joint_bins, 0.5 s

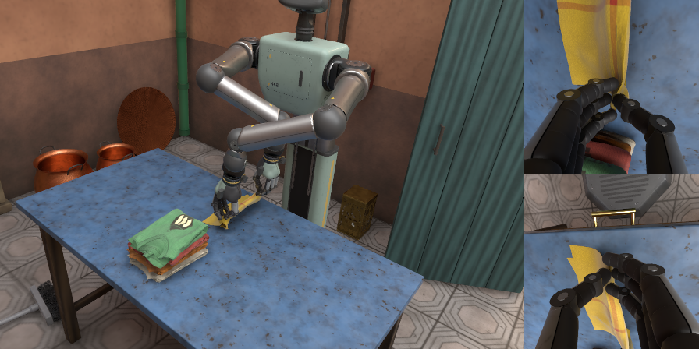R joints 89 -13 -118 109 -74 -4 121, 287 32 869, 0 -19 -98, 1 98 -19, 0, tips 0 -10 145, 23 -1 144, 0 7 148, -23 -2 146. L joints 85 22 -108 93 -60 -2 70, 507 38 871, -1 -19 -98, 0 98 -19, 0, tips 0 10 145, 23 -1 146, 0 -7 148, -23 2 145. Torso joints 805. Base. Camera 1413 865 1716, -70 -52 -48, -62 78 6

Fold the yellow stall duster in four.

160 152 136 174 140 136 143 0 128 128 128 128 128 128 128 128 128 128 128 128 144 108 139 128 104 138 150 0 128 128 128 128 128 128 128 128 128 128 128 128 128 128 128 128
